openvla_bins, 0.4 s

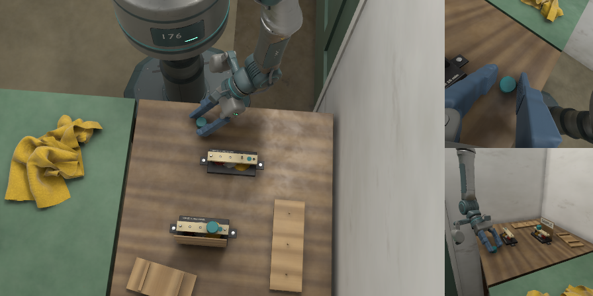R -71 -86 1396, -69 44 57, -32 -90 31, 40. Base. Camera 1315, 0 -33 -94

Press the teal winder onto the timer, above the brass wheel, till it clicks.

128 130 130 128 128 128 113 128 128 128
